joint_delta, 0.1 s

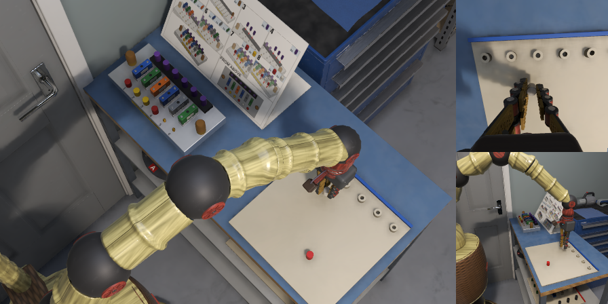R joints 5 31 26 73 0 49 -11, 704 -57 62, 0 0 -100, 10 -100 0, 16. Torso joints 250. Camera 185 -400 1658, 22 33 -92, 80 -60 -3

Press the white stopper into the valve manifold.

R470457504534498504531484
